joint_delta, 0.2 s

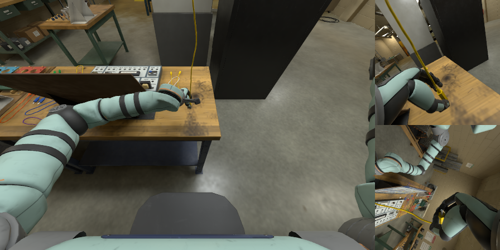R joints 98 52 -29 83 139 -85 -58, 504 -59 588, 72 51 -47, -58 82 0, 0, tips 15 33 90, 17 41 91, 6 38 52. L joints 70 36 -64 105 52 -85 120, 540 -11 158, 17 -35 -92, -99 -7 -16, 29, tips 13 -19 104, 20 -60 105, 5 -60 106. Torso joints 271. Base. Head 0 49. Camera 121 -1 568, 58 0 -81, 0 -100 0

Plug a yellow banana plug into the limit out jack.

Rt502507497i501495497m500500500 L500500500500499501500492t500495500i500505500m500506500 B500500500 E500499
